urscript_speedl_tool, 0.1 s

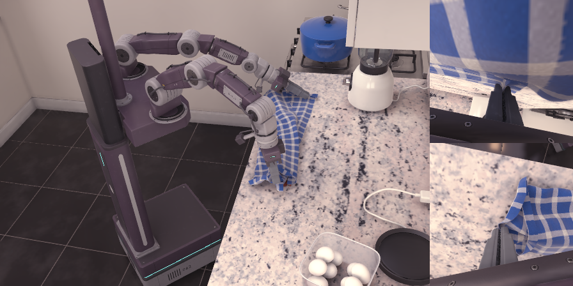R 91 1076 1138, 14 99 -7, -14 9 99, 2. L 263 1121 1668, 82 54 -20, 24 0 97, 2. Camera 1139, -6 62 78, 100 10 0

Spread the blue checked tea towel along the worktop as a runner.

speedl(in_tool([0.011, -0.015, 0.018, 0.02, -0.11, 0.70]), a=5) # right
rq_move(249) # right
speedl(in_tool([0.000, 0.000, 0.000, 0.00, 0.00, 0.00]), a=5) # left
rq_move(255) # left
